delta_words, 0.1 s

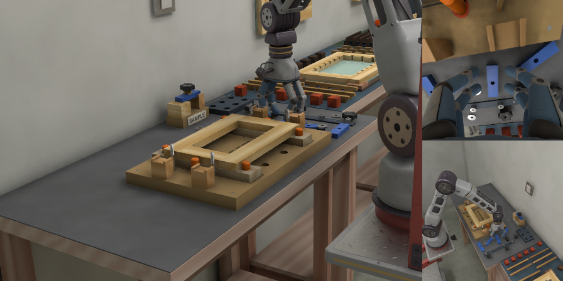R 159 520 1633, 0 100 0, -74 0 68, 44, tips 19 -30 146, 18 30 147, -18 30 146, -18 -30 147. Base. Camera 531, -2 34 94, 100 5 0

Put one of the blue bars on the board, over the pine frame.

R down 15 tipaway 0 close 6t500503500i500498500m500497500r500502500 B500500500
